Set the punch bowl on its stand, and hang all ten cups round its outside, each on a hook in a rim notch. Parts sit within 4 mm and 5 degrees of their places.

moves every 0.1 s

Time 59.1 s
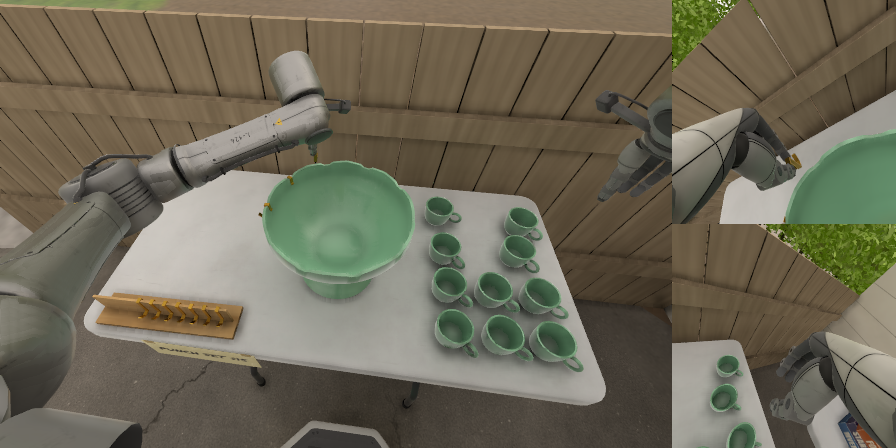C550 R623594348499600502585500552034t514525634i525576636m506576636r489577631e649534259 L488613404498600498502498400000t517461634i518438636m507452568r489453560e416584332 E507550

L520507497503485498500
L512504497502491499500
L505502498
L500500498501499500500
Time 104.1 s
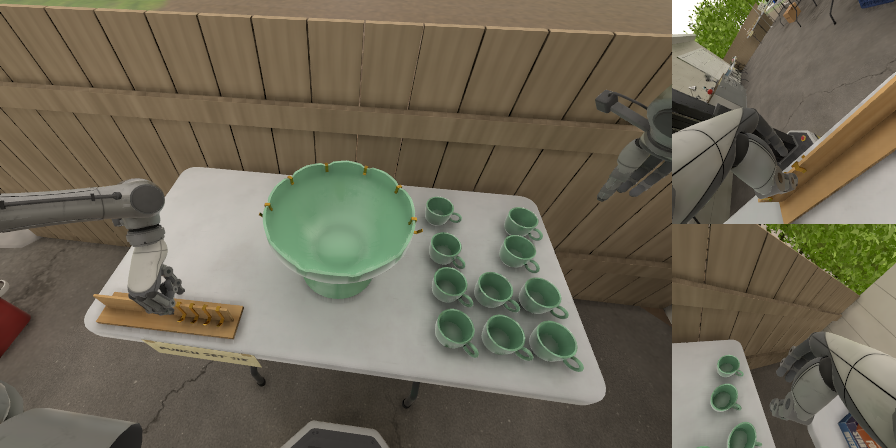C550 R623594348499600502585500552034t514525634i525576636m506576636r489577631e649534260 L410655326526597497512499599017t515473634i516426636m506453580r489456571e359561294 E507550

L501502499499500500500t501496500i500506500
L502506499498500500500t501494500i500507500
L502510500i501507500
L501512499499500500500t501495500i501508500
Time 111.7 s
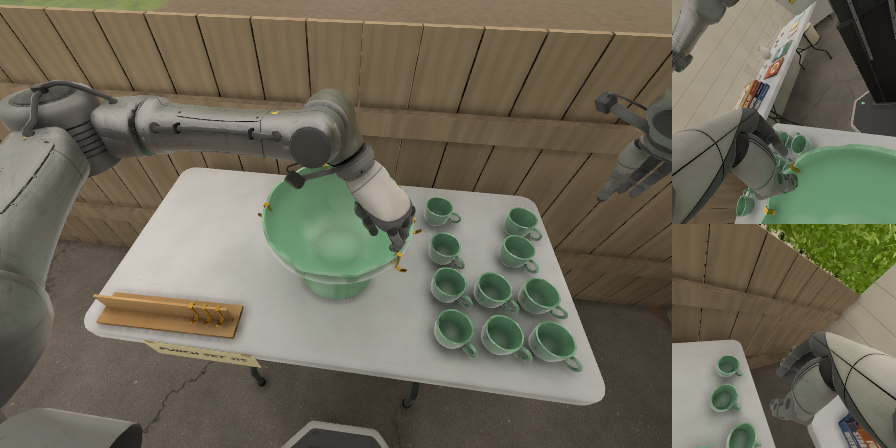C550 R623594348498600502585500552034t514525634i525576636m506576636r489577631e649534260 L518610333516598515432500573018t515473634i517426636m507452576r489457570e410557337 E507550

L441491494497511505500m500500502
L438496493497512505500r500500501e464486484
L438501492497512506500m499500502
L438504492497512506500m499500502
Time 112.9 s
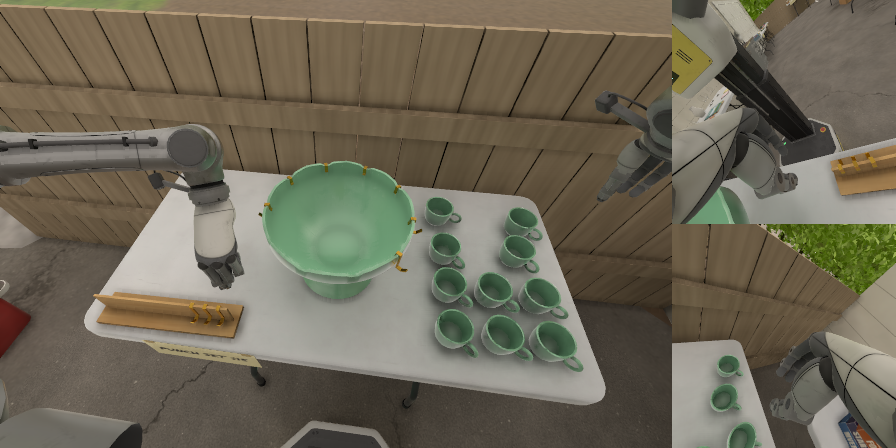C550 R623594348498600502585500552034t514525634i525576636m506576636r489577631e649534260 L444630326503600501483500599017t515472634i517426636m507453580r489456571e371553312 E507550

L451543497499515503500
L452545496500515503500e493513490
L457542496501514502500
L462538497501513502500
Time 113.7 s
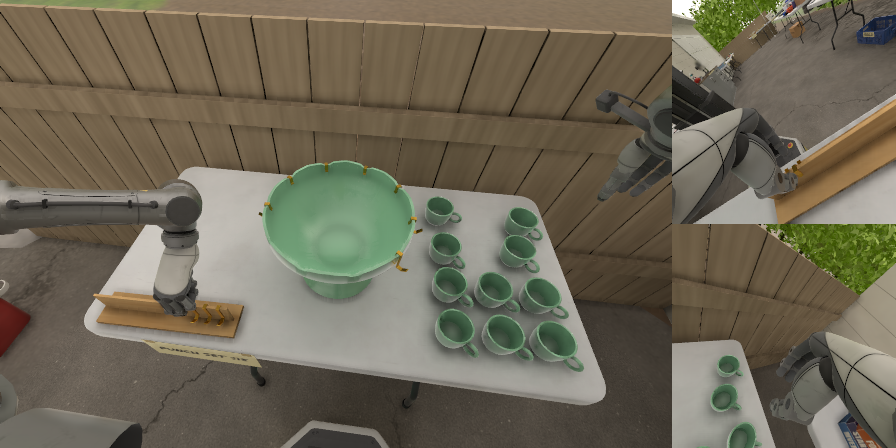C550 R623594348499600502585500552034t514525634i525576636m506576636r489577631e649534260 L418655325500600500512500599017t515472634i517426636m507453580r489456571e366562304 E507550

L499500499
hold
L500500499t500499500i499501500
L501502499t501496500i500505500
L501505499499501500500t501495500i500506500
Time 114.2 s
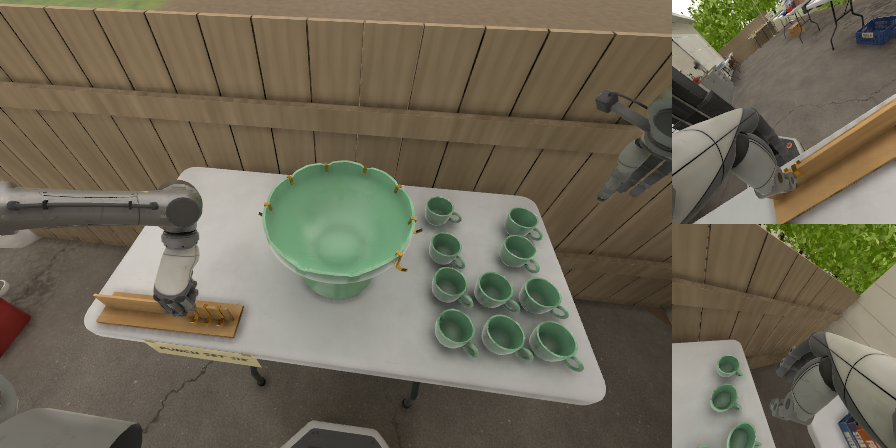C550 R623594348499600502585500552034t514525634i525576636m506576636r489577631e649534260 L418655325500600500512500599015t515471634i516427636m507453580r489456571e366562304 E507550

L501508500t501495500i500506500
L502512500t500496500i500506500
L501511499t501496500i501506500
L500508499t501496500i501507500
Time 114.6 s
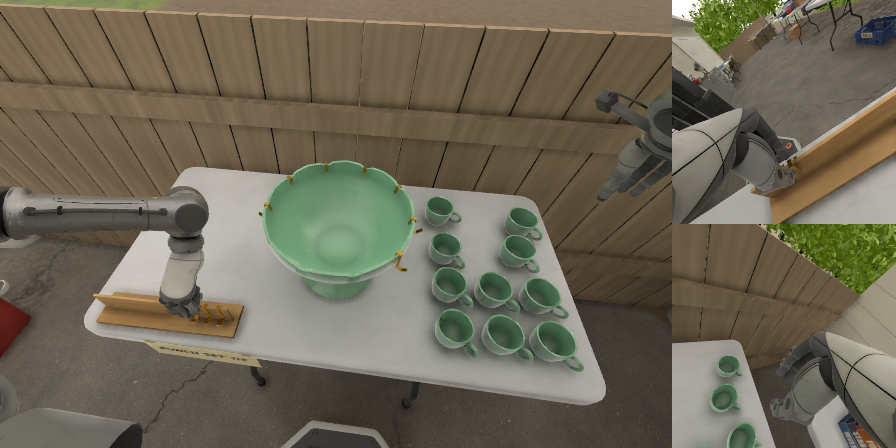C550 R623594348499600502585500552034t514525634i525576636m506576636r489577631e649534260 L419660325500600499513501599006t516466634i517435636m507453580r489456571e367566305 E507550

L500504499t501496500i501507500
Lt501496500i501507500
L499500499t500497499i500505498
Lt500493497i501509496m500500498r500500498
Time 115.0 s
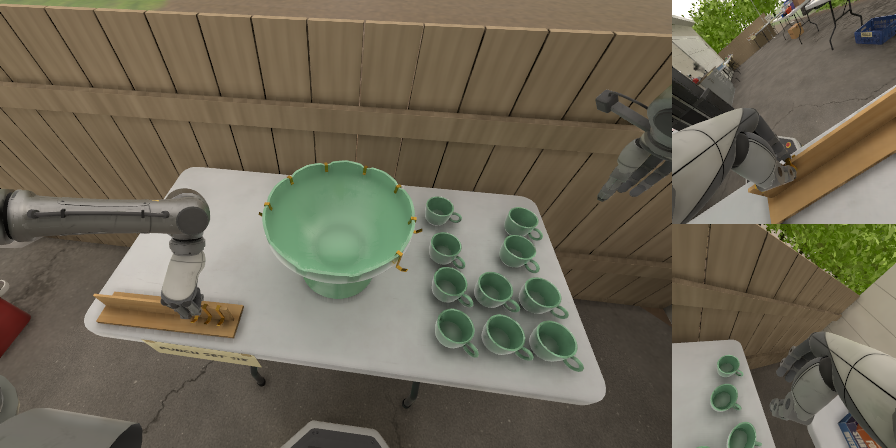C550 R623594348499600502585500552034t514525634i525576636m506576636r489577631e649534260 L419661325500600499513501599002t516464635i517439637m507453580r489456571e367567305 E507550

Lt501488496i502512494m500500496r500500497
Lt501487496r500500497
L500499499t501488497i502512496m500500497r500500497
L500496499t501488496m500500497r500500497
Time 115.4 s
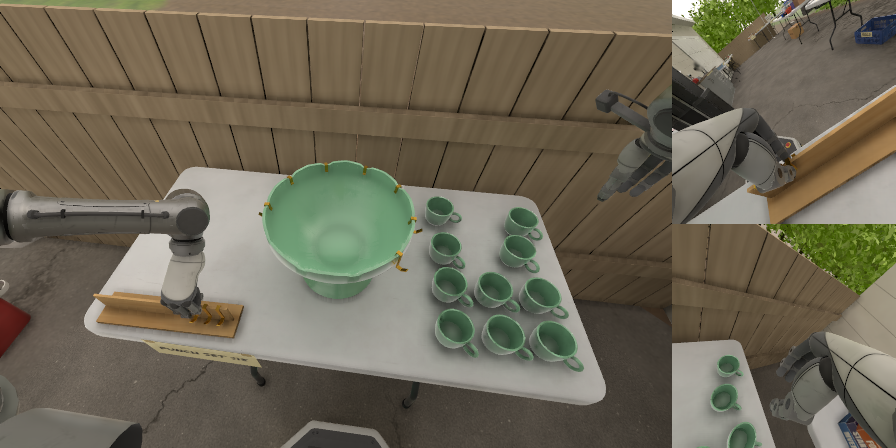C550 R623594348499600502585500552034t514525634i525576636m506576636r489577631e649534260 L419661325500600499513501599000t516463634i517439635m507453576r489456568e367567305 E507550

L500492499t501488496m500500497r500500497
L500485499t501488496m500500497r500499497
L500477499t501489497m500500497r500499497
L502470499t501489497m500500497r500499497
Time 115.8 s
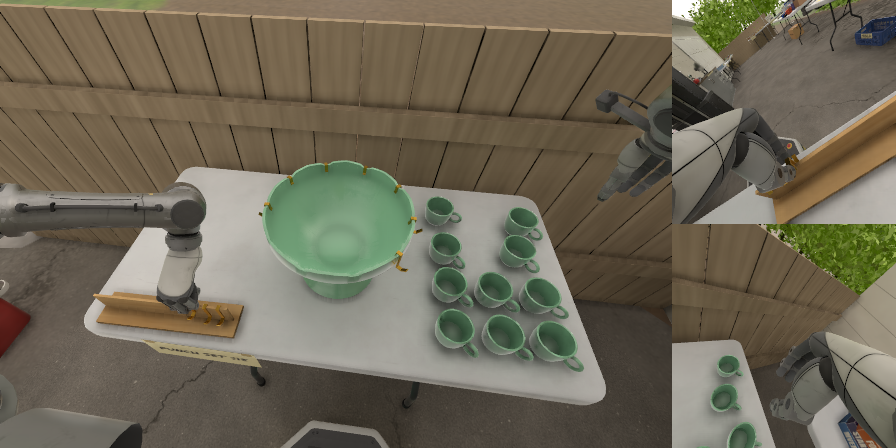C550 R623594348499600502585500552034t514525634i525576636m506576636r489577631e649534260 L419657325500600499513501599000t516462634i517439636m507453573r489456564e366563304 E507550

L505466499499499500500t501489497m500500497r500499497
L513465499498498501500t501488496m500500497
L523465499498498501500t501488496m500499497r500499498
L535467497497497500500t501488496r500499499e513490518
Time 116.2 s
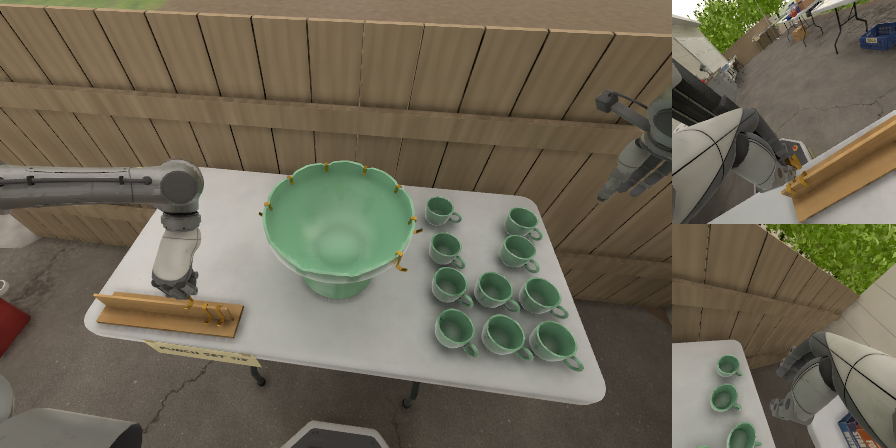C550 R623594348499600502585500552034t514525634i525576636m506576636r489577631e649534260 L424640325499600498511502599001t516463634i517440636m507452569r489454561e367556306 E507550

L544469496497495500500t501488496
L550470495497495501500t501488497
L552472493497495501500t501488497
L553473492497495500500t501488496
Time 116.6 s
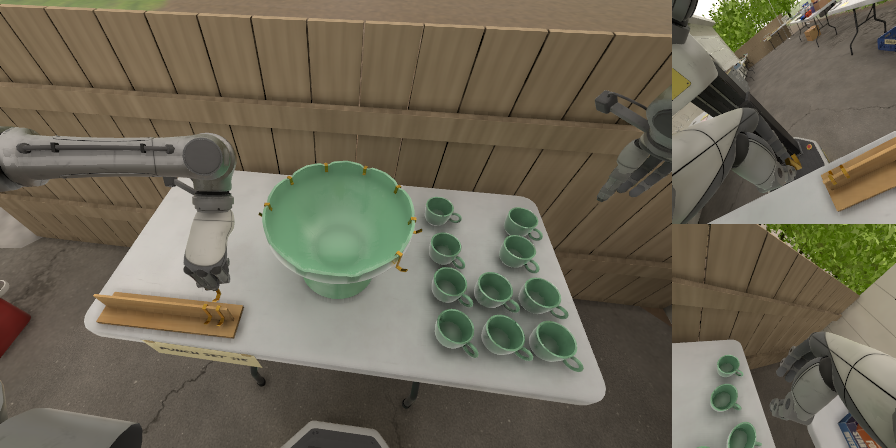C550 R623594348499600502585500552034t514525634i525576636m506576636r489577631e649534260 L445628322498600494504506600001t516463634i517440636m507452568r489454560e376555316 E507550

L553474491498495500500t501488496e533498528
L553476490499495500500t501488496e534497527
L554478490499495499500t500488496e537498526
L556482492500495499500t500488496
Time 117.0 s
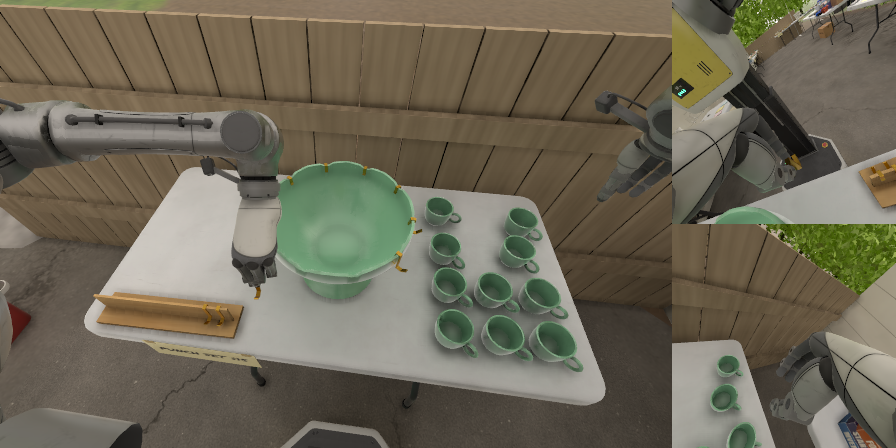C550 R623594348499600502585500552034t514525634i525576636m506576636r489577631e649534260 L468617318497600492497508600001t516463634i517439636m507452568r489454560e390553328 E507550

L557485494501494499500t500488496
L558491497502494499500t500488496
L558497500503494498500t500488496e546506519
L553502504504494498500t500488496e543505515
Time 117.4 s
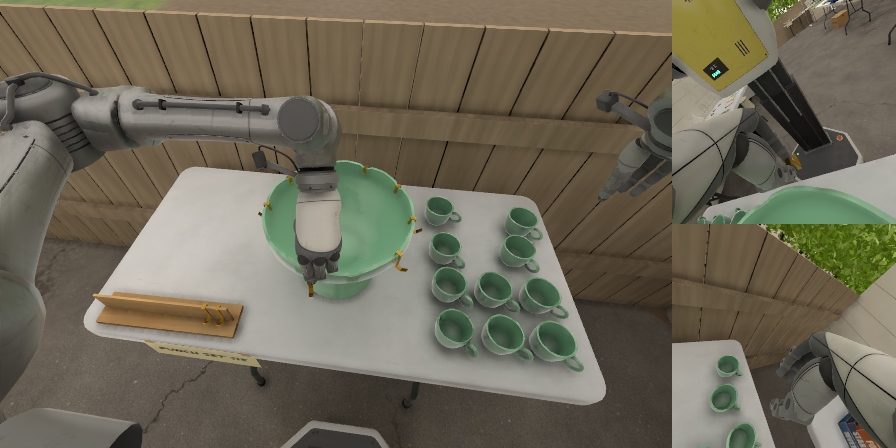C550 R623594348499600502585500552034t514525634i525576636m506576636r489577631e649534260 L492613317498600495489505599001t516463634i517439636m507452568r489454560e409554337 E507550

L546506507504495498500t500488496e538506511
L534506507503496498500t500488496e528507507
L522505505503497498500t500488497e518505504
L510503503t500488497
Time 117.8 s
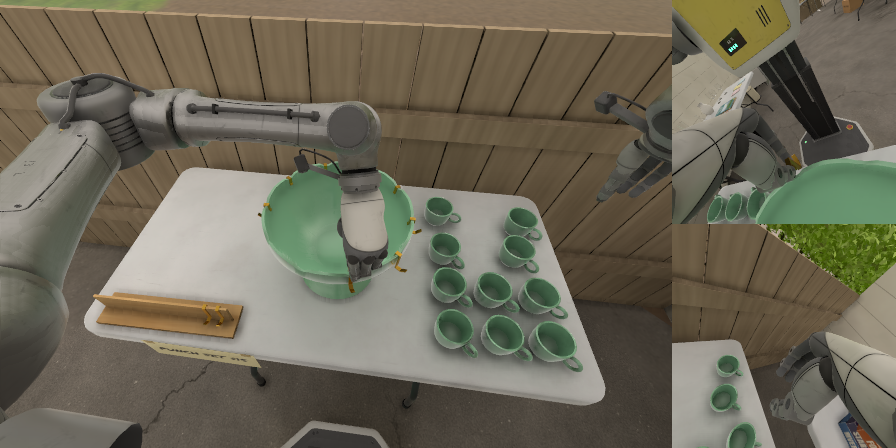C550 R623594348499600502585500552034t514525634i525576636m506576636r489577631e648534260 L508615320499600499483501599001t516463634i517439636m507452568r489454560e422556340 E507550

L503500501501499499500t500488496
Lt500488496
L499500499t500488496
Lt500488496
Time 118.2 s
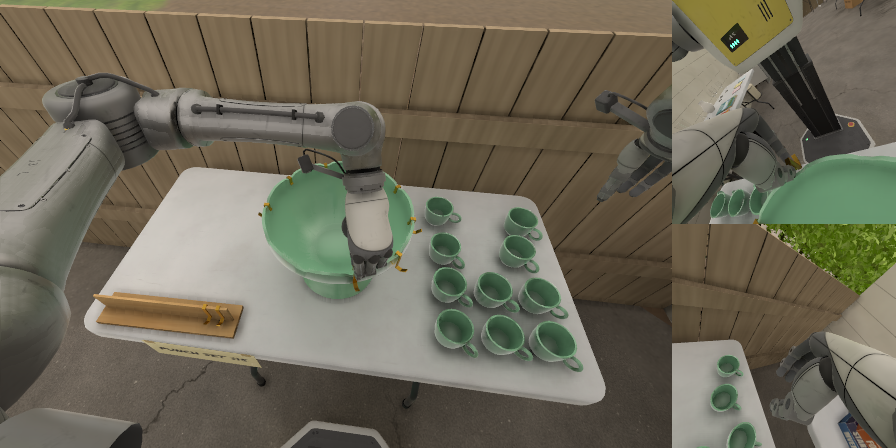C550 R623594348499600502585500552034t514525634i525576636m506576636r489577631e649534260 L509616321500600500482500598001t516463634i517439636m507452568r489454560e423556341 E507550

Lt500488496
Lt500488496
L498499499t500488496
Lt500488496
Lt500488496
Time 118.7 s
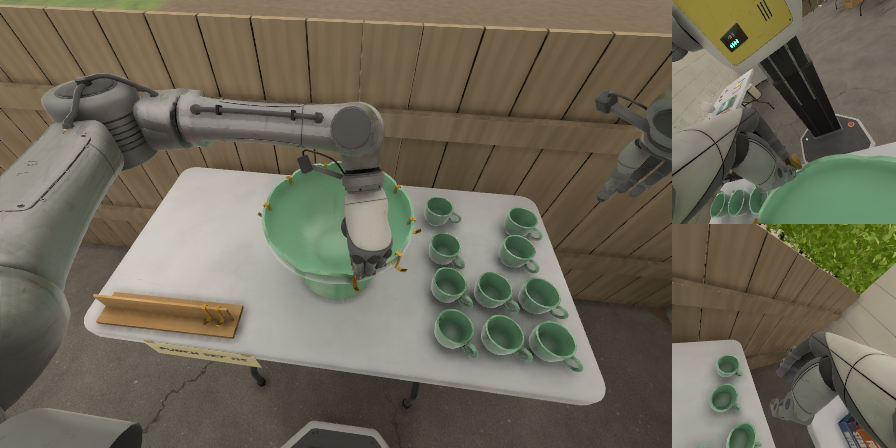C550 R623594348499600502585500552034t514525634i525576636m506576636r489577631e649534260 L509616321500600500482500598001t516463634i517439636m507452568r489454560e422556341 E507550

Lt500488496
Lt500489496
L499500499t500489496
L499503500t500488497
L499506501501499500500t500488497
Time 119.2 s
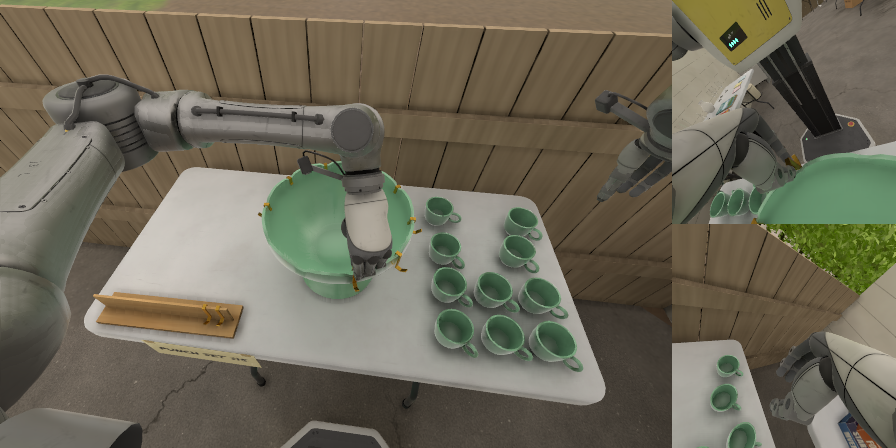C550 R623594348499600502585500552034t514525634i525576636m506576636r489577631e649534260 L509617321500600500482500598001t516463634i517440636m507452568r489454560e422557341 E507550

L499508501t500488497
L499509501501499500500t500488496
L499509501t500488496
L499509500t500488496
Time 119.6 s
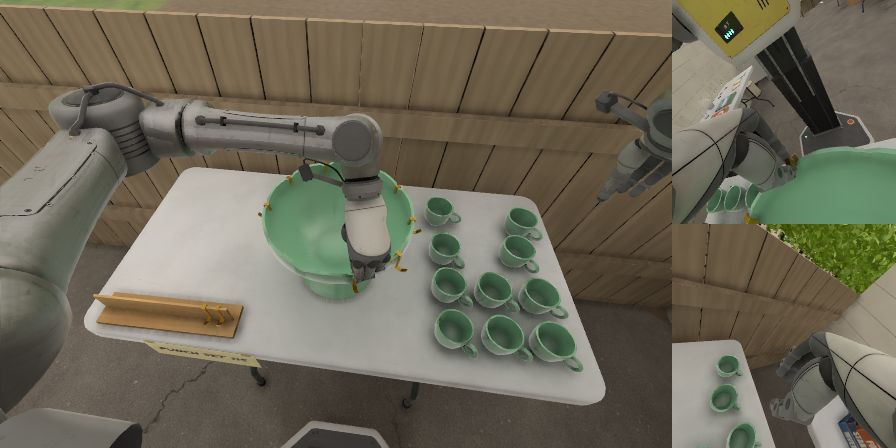C550 R623594348499600502585500552034t514525634i525576636m506576636r489577631e649534260 L509620322499600501481499598001t516463634i517439636m507452568r489454560e422559340 E507550

L499508499t500488496
L499507499t500488496
L499506499t500488496
L499504499t500488496
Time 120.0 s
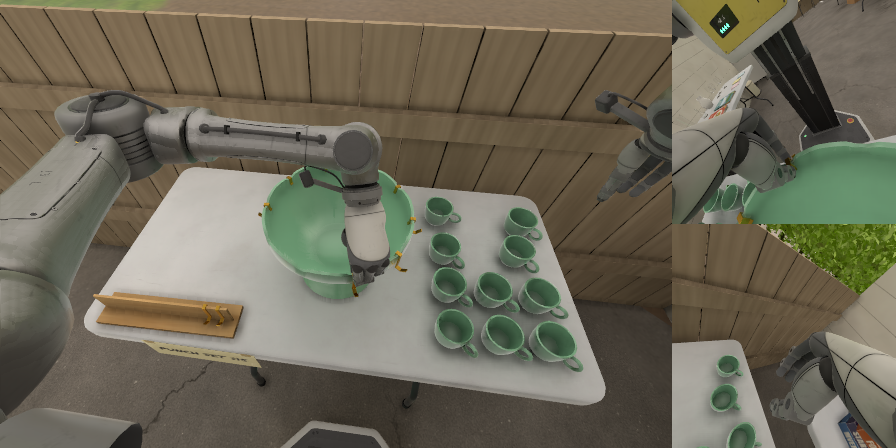C550 R623594348499600502585500552034t514525634i525576636m506576636r489577631e649534260 L509624322499600501481499598001t516463634i517440636m507452568r489454560e423561340 E507550

Lt500489496
Lt500488496
Lt500488497
Lt500488497
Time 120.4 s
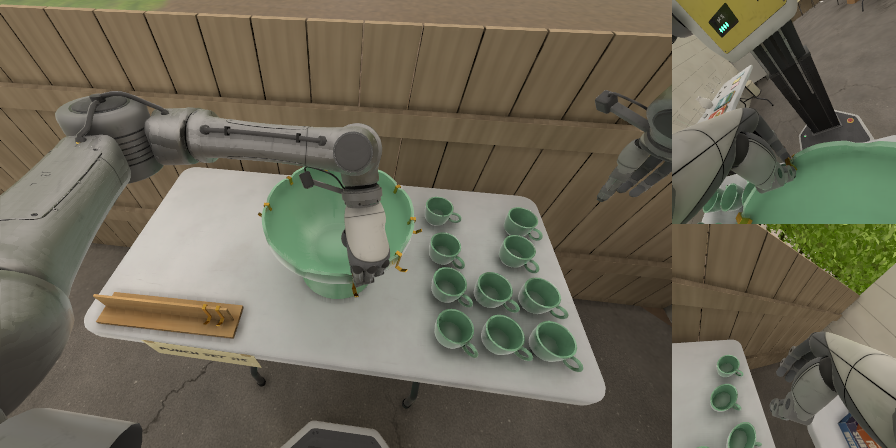C550 R623594348499600502585500552034t514525634i525576636m506576636r489577631e649534260 L509624322500600501481499598001t516463634i517440636m507452568r489454560e423562340 E507550

Lt500492498i501508497
L499500499t500498499i500502499
Lt500500499i500499500
Lt500501500
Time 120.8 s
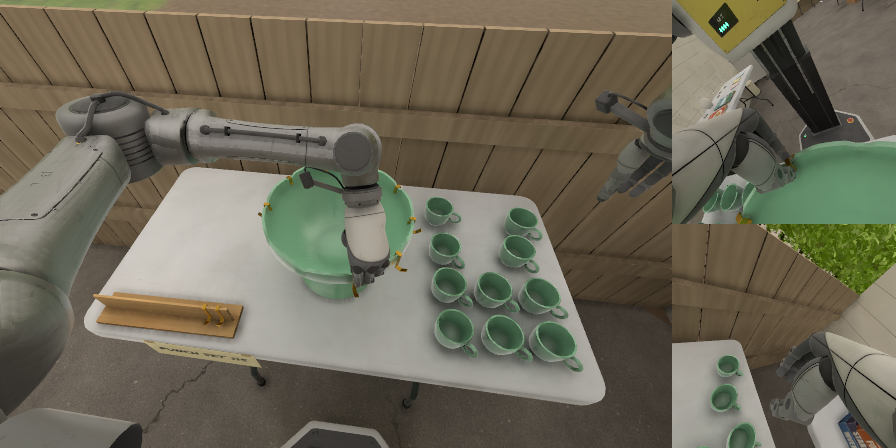C550 R623594348499600502585500552034t514525634i525576636m506576636r489577631e649534260 L509625322500600501481499598003t516464634i517438636m507452568r489454560e423562340 E507550

L499498499i500499500
L499494499t500501500i500499500
L498487499t499503500i499496500
L496479498t499507500i499491500m500501505r500502504
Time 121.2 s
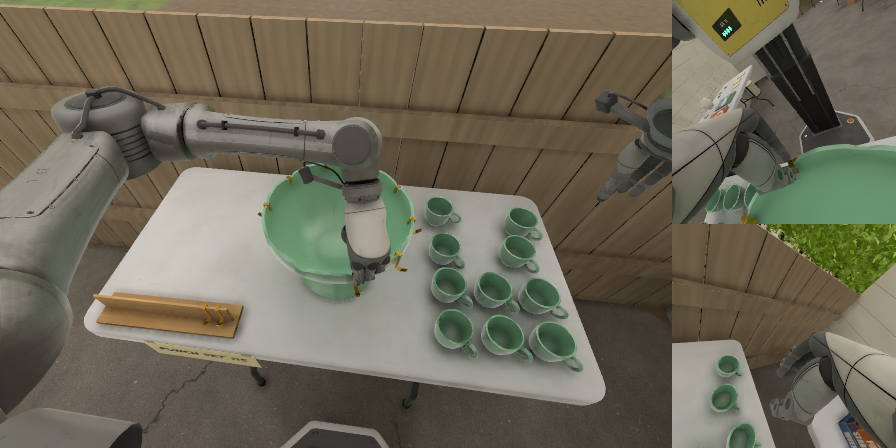C550 R623594348499600502585500552034t514525634i525576636m506576636r489577631e649534260 L509621322500600501481499598007t516467634i517436636m507452568r489454560e422560340 E507550

L492474498499500500500t499509500i499489500r500503507e494483501
L482474498499501500500t499506500m500501508r500503507e487481499
L470478498498502500500t500502500r500501506
L456485497498504500500t500499500m500500506r500500504
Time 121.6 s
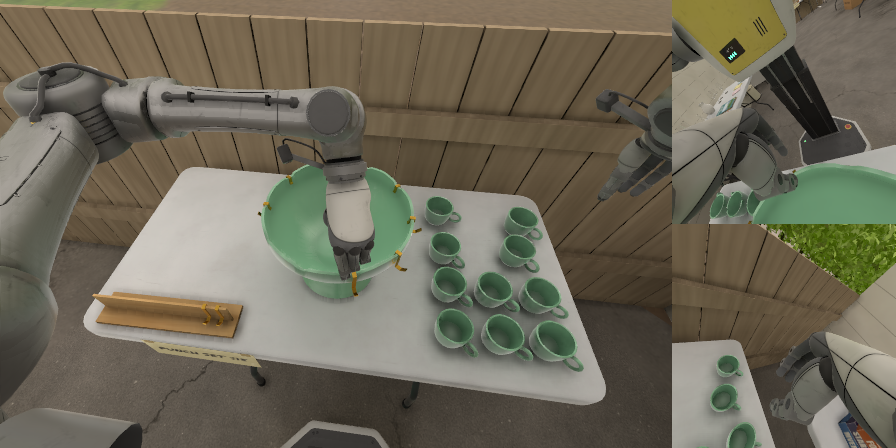C550 R623594348498600502585500552034t514525634i525576636m506576636r489577631e648534260 L499610321500600500483500599018t515474634i516426636m507453576r489457569e415553339 E507550

L446493497497505501500m500501503r500499503
L442502497497505501500m500500502e456497482
L441510498497505501500m500500502r500500501e456500479
L443518499498505501500e461503478
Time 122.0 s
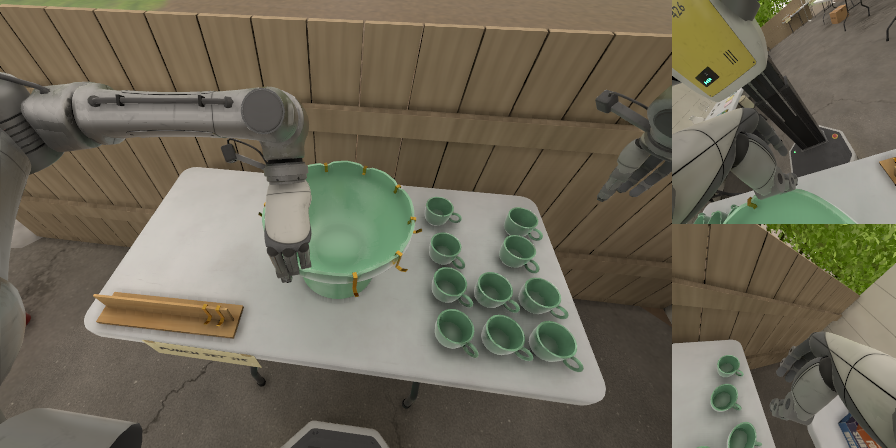C550 R623594348498600502585500552034t514525634i525576636m506576636r489577631e649534260 L475613321500600496490504599017t515473634i516426636m507454579r489456571e396551331 E507550

L445525501499506501500m500499501
L448531502499506500500
L450537502499506500500
L452541503501506501500
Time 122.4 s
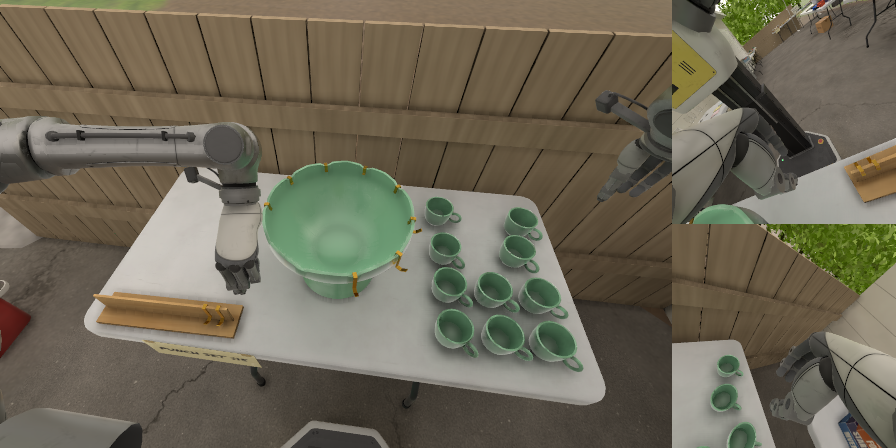C550 R623594348498600502585500552034t514525634i525576636m506576636r489577631e649534260 L454627322500600495499505600017t515473634i516426636m507453580r489457571e381556321 E507550

L452543503502506501500
L453545502502506500500e481513480
L455545501503506500500e484511482
L459541501503505500500
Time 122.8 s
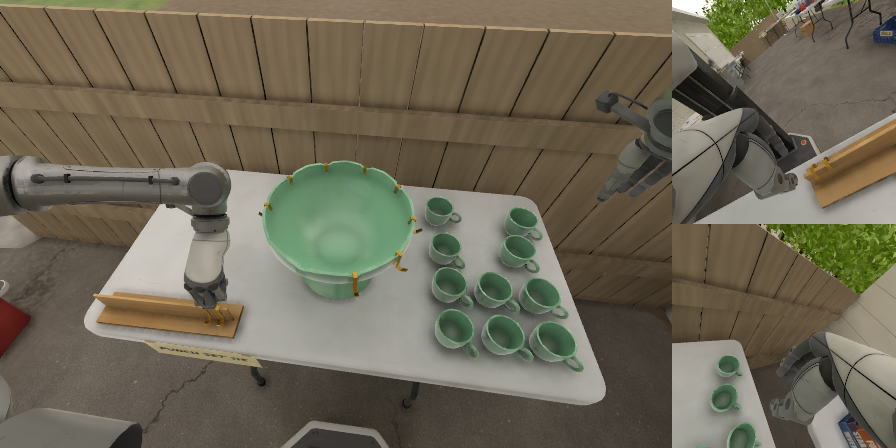C550 R623594348499600502585500552034t514525634i525576636m506576636r489577631e649534260 L435646324500600497507503600017t515473634i516426636m507453580r489457571e373561312 E507550

L465534500503504500500
L476525499502504500500
L485515499
L494506499
